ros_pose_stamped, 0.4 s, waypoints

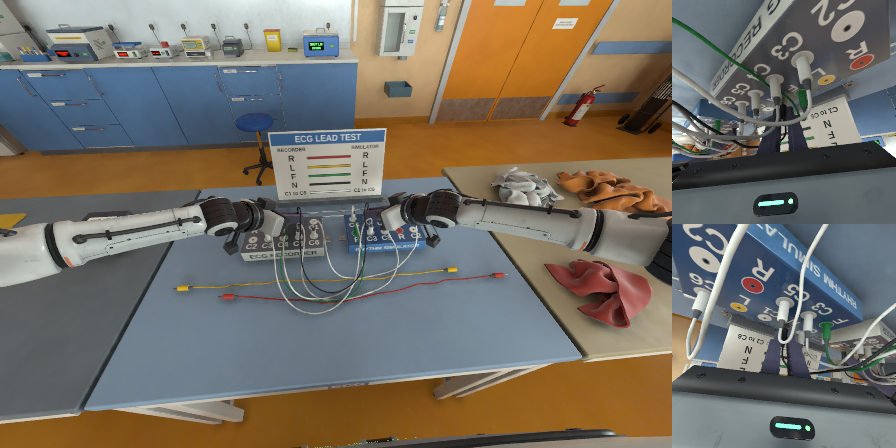R 641 -146 71, 67 39 -63, -51 86 0, 10. L 639 77 70, 61 -47 -63, 61 79 0, 11. Base. Head -4 46. Camera 149 -6 536, 70 -5 -72, -7 -100 0
right_pose: {position: {x: 0.6408, y: -0.1458, z: 0.0706}, orientation: {x: -0.241, y: 0.871, z: 0.112, w: 0.413}}
right_gripper: {position: 0.0104}
left_pose: {position: {x: 0.6393, y: 0.0773, z: 0.0704}, orientation: {x: 0.293, y: 0.854, z: -0.137, w: 0.407}}
left_gripper: {position: 0.0111}
base: {forward: 0.0000, left: 0.0000, turn_left: 0.000}
head: {pan: -0.074, tilt: 0.799}

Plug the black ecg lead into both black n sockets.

right_pose: {position: {x: 0.6401, y: -0.1465, z: 0.0504}, orientation: {x: -0.243, y: 0.878, z: 0.109, w: 0.399}}
right_gripper: {position: 0.0005}
left_pose: {position: {x: 0.6387, y: 0.0790, z: 0.0511}, orientation: {x: 0.292, y: 0.861, z: -0.131, w: 0.395}}
left_gripper: {position: 0.0001}
base: {forward: -0.0004, left: 0.0001, turn_left: 0.000}
head: {pan: -0.065, tilt: 0.796}
